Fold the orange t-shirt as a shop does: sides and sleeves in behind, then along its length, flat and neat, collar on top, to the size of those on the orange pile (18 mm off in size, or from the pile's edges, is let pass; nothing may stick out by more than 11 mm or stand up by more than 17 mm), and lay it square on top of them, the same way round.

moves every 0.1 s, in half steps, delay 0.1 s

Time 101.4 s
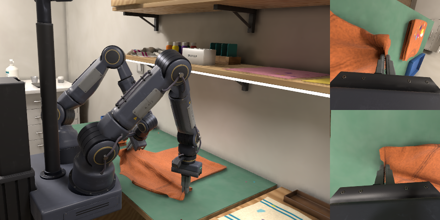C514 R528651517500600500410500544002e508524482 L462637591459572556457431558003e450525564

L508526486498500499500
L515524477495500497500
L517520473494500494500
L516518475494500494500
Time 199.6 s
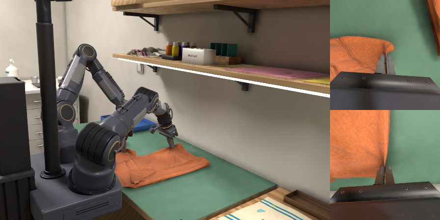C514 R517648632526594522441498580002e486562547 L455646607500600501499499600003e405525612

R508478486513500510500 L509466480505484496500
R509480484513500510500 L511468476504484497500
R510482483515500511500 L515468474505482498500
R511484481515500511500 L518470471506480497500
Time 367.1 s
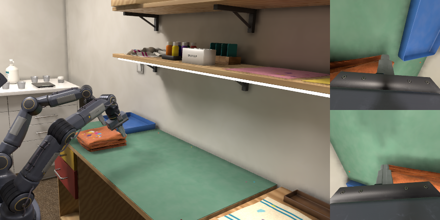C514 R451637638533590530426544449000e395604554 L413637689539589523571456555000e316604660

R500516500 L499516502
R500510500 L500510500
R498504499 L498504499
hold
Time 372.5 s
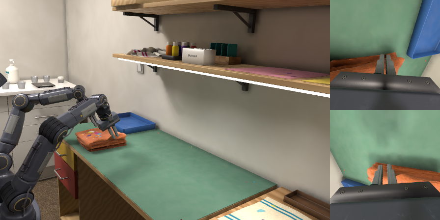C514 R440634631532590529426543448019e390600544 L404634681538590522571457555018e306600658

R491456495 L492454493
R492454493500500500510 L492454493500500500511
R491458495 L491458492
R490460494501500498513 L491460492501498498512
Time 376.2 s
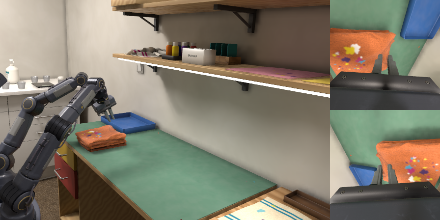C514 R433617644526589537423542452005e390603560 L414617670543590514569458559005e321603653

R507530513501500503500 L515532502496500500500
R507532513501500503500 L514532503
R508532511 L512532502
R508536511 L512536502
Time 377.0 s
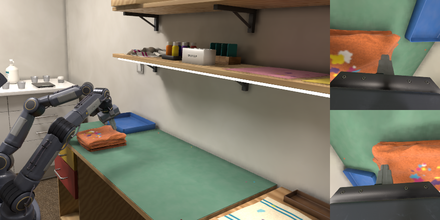C514 R436631649523590537422540452000e393604559 L420631671542590511569460560000e321605657

R500504500
hold
L498498499
hold
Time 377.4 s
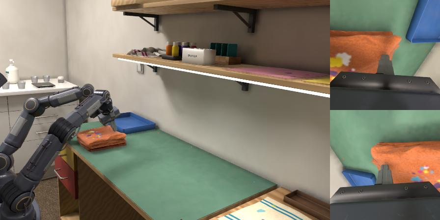C514 R437633649523590537422540452000e394605559 L420633671542590511569460560000e321605657

hold
R498500499 L498500499
R498502499 L498502499
R498506499 L498506499
R498508499 L498508499
R498508499 L498508499
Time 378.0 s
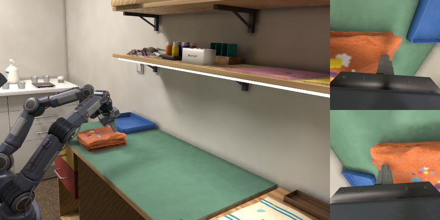C514 R436634650523590537422540452000e394605559 L420634671542590511569460560000e321605657

R498508499 L499508497
R498508499 L499508497
R498510499 L498508499
R498510499 L498510499
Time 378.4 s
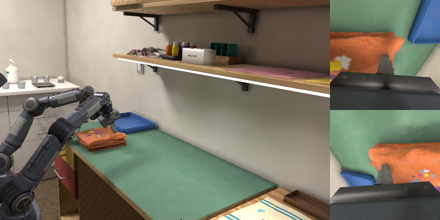C514 R436636650523590537422540452000e394604558 L420636671542590511569460560000e320605658

R498510499 L498510499
R497508498 L498508499
R497508498 L498508499
R498508499 L498510499
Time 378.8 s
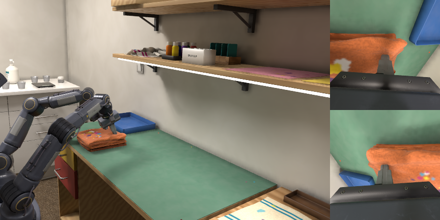C514 R436638649523590537422540452000e394604557 L420638671542590511569460560000e320604658

R500510500 L498510499
R499508497 L498506499
R499504497 L498504499
hold
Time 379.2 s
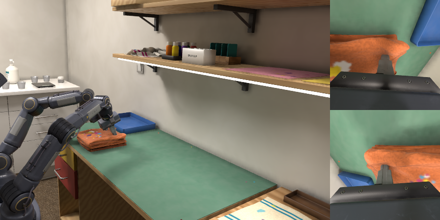C514 R436640649523590537422540452000e394604556 L420640671543590511569460560000e319604658

hold
L498498499
hold
R498498499
hold
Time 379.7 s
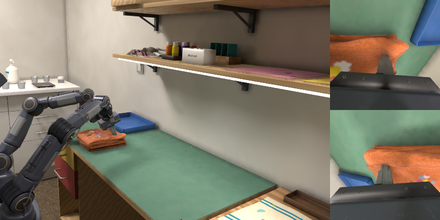C514 R436640649523590537422540452000e394604556 L420640671543590511569460560000e319604658

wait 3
R498496499 L499498497
R498494499 L499494497
R498488499 L498488499
R498482499 L500482500
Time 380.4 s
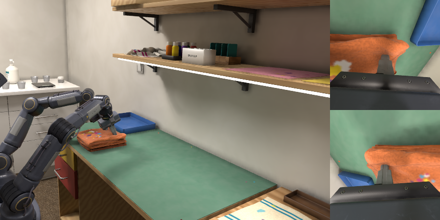C514 R436639649523590537422540452000e394604557 L420639671542590511569460560000e319604658

R498476499 L501478498502502501500
R498472499498500499500 L498474499
R500468500 L498468499500500500500
R498468499500500500512 L498466499500500500512
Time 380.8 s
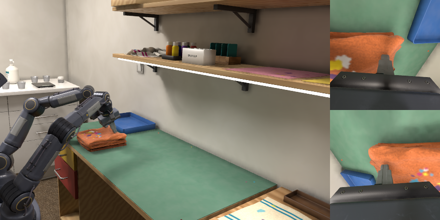C514 R436633650524590537422540451000e393604559 L420633671542590511570460559000e321605657

R497466496 L497468498
R495464493500500500525 L492466498500500500525
R493466487 L486464497
R491464483500500500538 L481464496500500500523
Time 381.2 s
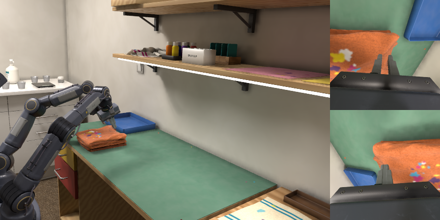C514 R436627649523590537422540451004e393604561 L419627671542590511570460559022e323605656

R487464479 L475464495
R486464476501500498525 L472464496500500500513
R487464474 L473464494
R488466477498500499512 L473466494502500501513
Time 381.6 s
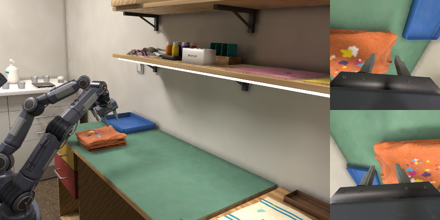C514 R433620644524590537422541452051e391603559 L414620670542590511570460559051e321603654

R488468477499500497500 L473468494504498500500
R487468479499500493513 L473468494505498498512
R485468478499500490500 L474468493508500498500
R485470478498500492512 L475470495510500499512
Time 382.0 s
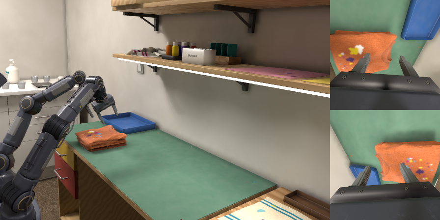C514 R431613640527589536424543451076e388601557 L409613669542590514569458559076e318601652

R486470476499502493500 L474470493508500498500
R486470476499502493511 L474468493507500499511
R485470478499500493500 L474470493507498499500
R485474478498500492507 L474474493507498499508
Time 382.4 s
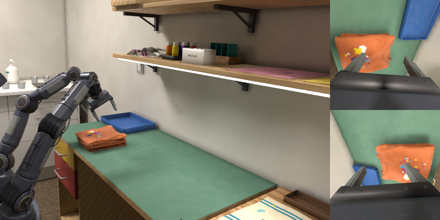C514 R428606634533588535426547451099e384598553 L403606668543588520569454556099e314598650

R486478481499500493500 L477478492507500499500
R488482484498500495503 L481480494505500498500
R492486489 L487488495
R492490493499502497500 L490492497503500499500
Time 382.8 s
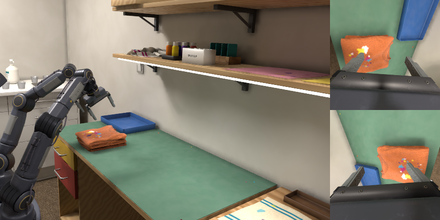C514 R426602631536587534428549451110e382597551 L400602667543587524568451554108e311597649

R496496495
hold
hold
hold
R503500499500500500497 L499500502
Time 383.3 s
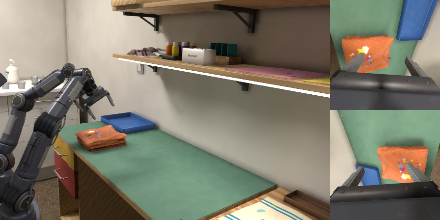C514 R425602631537586534428550451110e382596551 L399602667544587525568450554108e310597648

R506500501500500500489 L502500505502500501492
R512504502 L505504512501500503500
R518506501497498501477 L507506516501500503480
R524508502496498500500 L509510521501500503500
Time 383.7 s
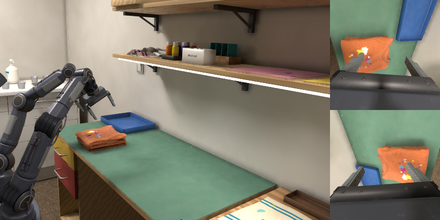C514 R427602631537587534428550451110e382597551 L400602668543587525569451554104e311597649

R528510504496500500476 L509512525500500504484
R530514503496502500500 L509514528502500505500
R530516503496500500486 L510516526502500505486
R530520503495500502500 L510518526503498504500
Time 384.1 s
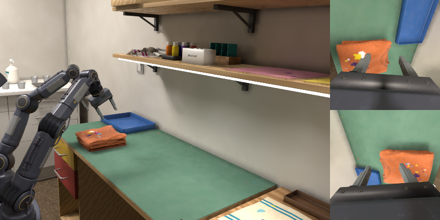C514 R433605632537588531428548450073e385599556 L402605674540588525570453553073e316599650

R529520505495500502486 L510520526503498504486
R528522504496500500500 L511522525502500505500
R526522503496500500486 L511522522500500504486
R525524505494500499500 L509524521502500505500
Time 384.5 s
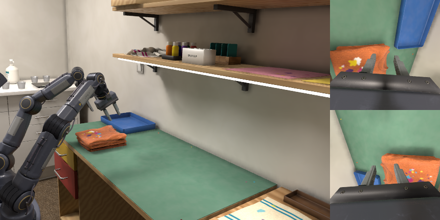C514 R440610633536589528428545447046e388601560 L405610679537589527572455553046e320601651

R522524506494500499486 L508524518503500504486
R520526505496500500500 L509526517502500505500
R516526504496500500489 L507524516502500505489
R515528506495500502500 L508528514502500505500
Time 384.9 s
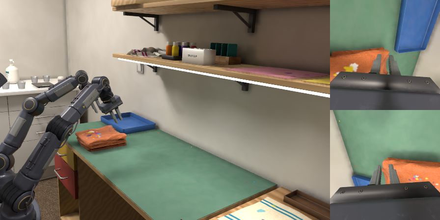C514 R445616634536590524428543446012e390604563 L407616684533591527574458553012e323604653

R513528505495500502495 L508528511501500503495
R511528504 L508528507501500503500
R508530507498500499500 L506528506
R508532507 L506532506
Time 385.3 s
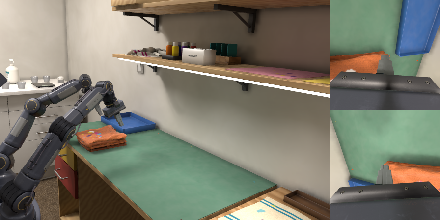C514 R448622636535591521428541444000e392605564 L409621686530591528575459552000e324604654

R508534507 L506534506
R507538504 L507536504500500500500
R505538503 L505538503
R505538503 L503538502
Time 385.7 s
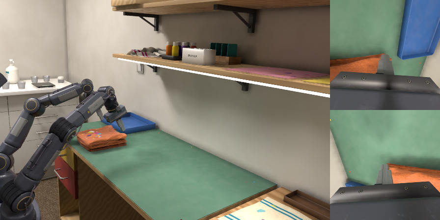C514 R450629637535591520428541444000e393605562 L411629688530591528575459552000e322605656

R503538504 L503536502
R503534504 L503532502
R502528501 L502526501
R500518500 L500516500
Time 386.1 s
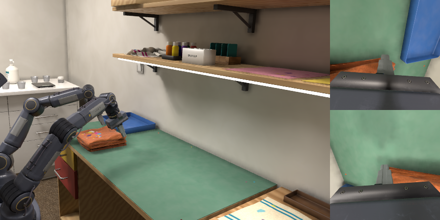C514 R451638638535591520428541444000e395605560 L412637688530591528575460553000e320605658

R498510499 L498510499
L498504499
hold
hold
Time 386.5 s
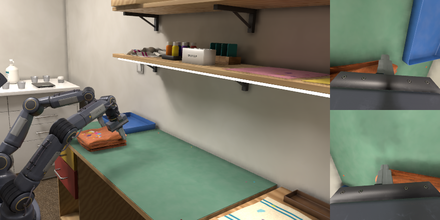C514 R451641638535591521428541444000e395605559 L412640689530591528575459553000e320605658

hold
R498500499 L499498497
R497500501 L500498496
R495498504 L504498493
R493498508 L505498491
R493500508e507506508 L505500491
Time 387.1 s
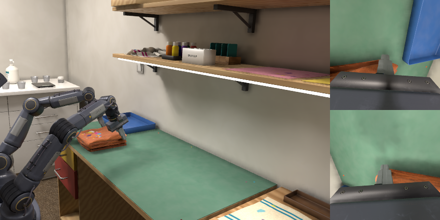C514 R451641639535591521428541444000e395605559 L413640688530591528575459553000e320605658

R492500507 L505498491
R492498507 L506498490
R492498507 L504498489
R494498506 L503500490
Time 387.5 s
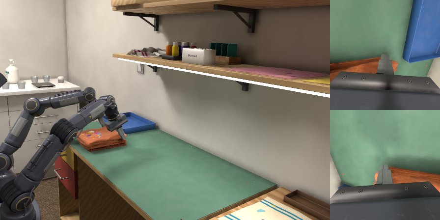C514 R450641641535591521428541444000e395606560 L414640686530591528575459553000e321605657

R494498506 L505500491
R495498504 L504500493
R495500504 L503498495
L500498496
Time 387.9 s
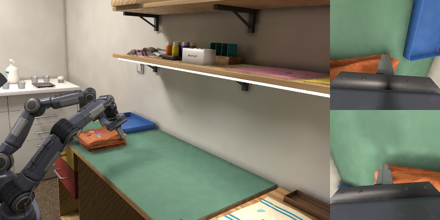C514 R449641642535591521428541444000e395606561 L415640684530591528575459553000e322605657

R495500502 L500500496
R496502500 L500500496
R497502501 L500502496
R499502502
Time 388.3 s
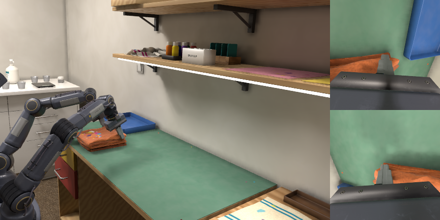C514 R448641643535591521428541444000e395606562 L416641684530591528575459553000e323605656

R497502501 L499504497e502506508
R498502499 L501504498
R498502499 L500504500
L498502499
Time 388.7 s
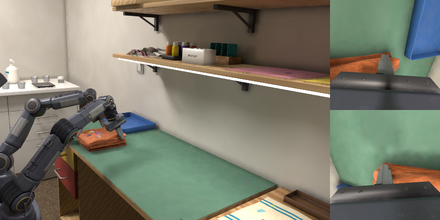C514 R448642643535591521428541444000e395606562 L416642683530591528575459553000e323606657

R498500499
hold
hold
R499500497 L497500501
R502500497 L496500503
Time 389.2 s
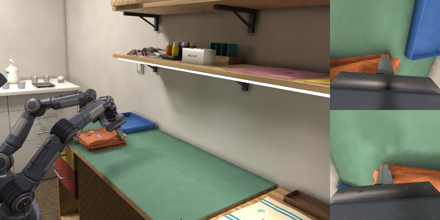C514 R448642643535591521428541444000e395606562 L416642683530591528575459553000e322606658

R505498491 L494498506
R507498488498500499500 L492498509
R508498486 L488498514
R508498486 L487498515
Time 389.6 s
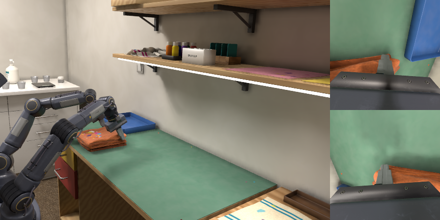C514 R449642642536591520428541444000e395606561 L415642685530591528575459553000e322606658

R507496488 L489498512
R504496489500502500510 L492498507500500500510
R502490492500500500509 L494492503500500500509
R498484495500500500514 L494484499500500500514
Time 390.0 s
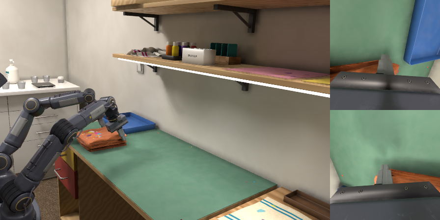C514 R451642639536591520428540444000e395606559 L413642688530591528575459553000e320605659

R496474495 L495472497
R491464495500500500520 L494464494500500500517
R492456493 L492458493
R491454492500500500527 L491454495500500500515
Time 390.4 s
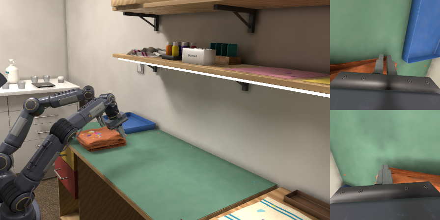C514 R450637638536591520428540444000e395606560 L412637687530591528575460553012e320605658

R491454492 L491452495
R488452493501500498523 L491454492501500498509
R486456492 L489458491
R487460490503500499511 L489460491499500497512
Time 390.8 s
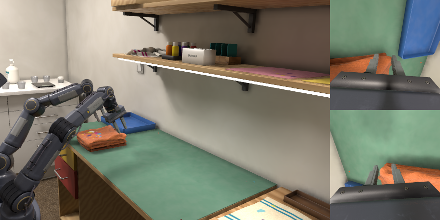C514 R448627637536591520428541444036e393605562 L410627686530591528575459553036e322604656

R484464491505500498500 L488464489500500496500
R481464489507500499511 L486464483499500493511
R475464488507500499500 L484464480499500493500
R472464489505500498512 L482466479499500493511
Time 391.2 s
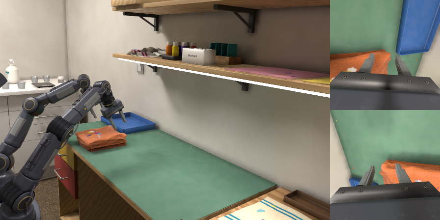C514 R445619635536590523428543445058e390603561 L408619684533590528573457553059e321603654

R469466490506500497500 L481466476499500493500
R466466490508500498511 L479464472499500493511
R461466487507500499500 L477464467499500493500
R459466486507500499511 L477466467499500493511
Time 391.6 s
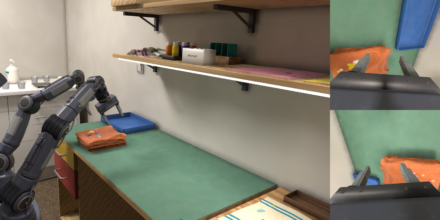C514 R439612633538588528429547448082e387600556 L404612679538588527571453553082e316600652

R457466487508500498500 L477466464499500493500
R457466487508500498509 L476468461499500493509
R457470487505500498500 L477470464499500493500
R458472488504500500506 L477472467498500495506
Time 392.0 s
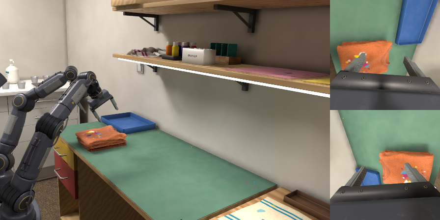C514 R430605630539586532429551451102e383597550 L400605671542586527568450553102e309597650

R465478489504500500500 L480476470500500496500
R471482491 L484482475500500496500
R479488493503500499500 L489488482
R487490495 L492492489
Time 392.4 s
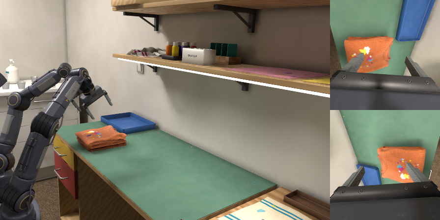C514 R422600628539585535429552452108e379595546 L395600665546585527566447553108e304595648

L496494495
hold
hold
hold
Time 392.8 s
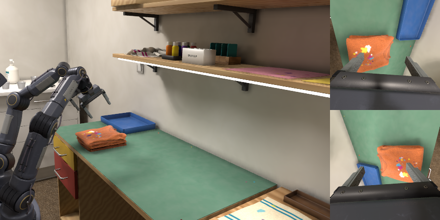C514 R421599628539585536430553453108e379595546 L395599664546585527566447553108e304595648

R502500501 L501500503
R508502502500500500491 L503502506500500500492
R516504504 L508504514
R524506507499500502480 L512506520499500502480
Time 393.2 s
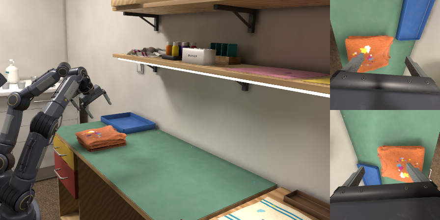C514 R423600628539585536429553453108e379595547 L395600665546585526566447553108e305595648

R532508509498500503500 L517508528496500503500
R536512509498500503475 L520512530496502503471
R539514508498500503500 L521514532
R538516510498500503487 L520518534498500503486
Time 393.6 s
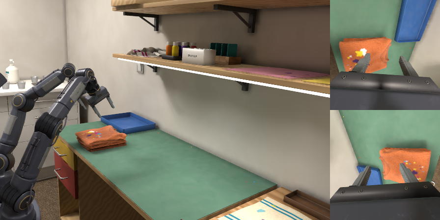C514 R431603631537586534428550452075e383598552 L400603672544586524568450554075e311598650

R538518510498500503500 L520520534
R538522510498500503486 L521522532496500503487
R534524510 L518522529496500503500
R532524509498500503487 L518524526498500503487
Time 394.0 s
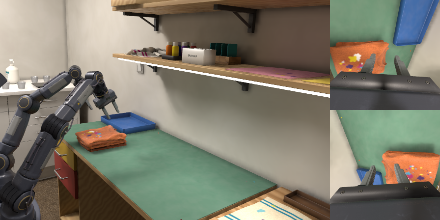C514 R438607633534588533427547451048e387600557 L404607678542588522569453555049e316600652

R530524508 L518526526498500503500
R527528508498498503487 L518528526496500503487
R524528507498498503500 L515528522496500503500
R523530508498500503487 L513528519498500503487
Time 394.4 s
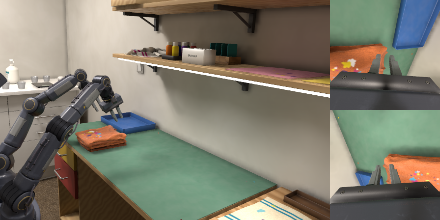C514 R445613635532589532426544450022e390603561 L408613684540589520570456556023e322603654

R518530508500500504500 L513530514498500503500
R517532507498500503491 L513530514496502503491
R512530507498500503500 L512532511
R510532506 L510534510499500502500
